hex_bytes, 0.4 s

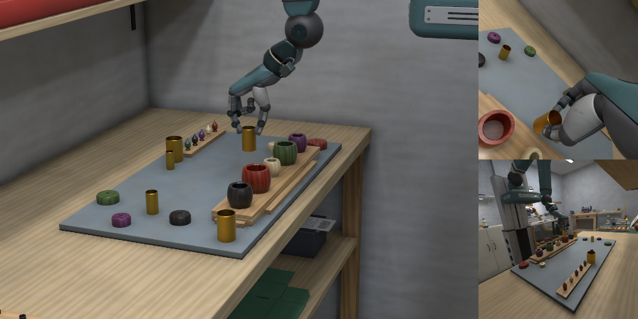R 9 475 1578, 0 100 0, -94 0 34, 13, tips 15 27 124, 16 66 125, 6 44 63. Base. Camera 623, -1 33 95, 100 2 0

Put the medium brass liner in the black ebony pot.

C7072B80081B7F5550FFF800800800800800800800800800800800800
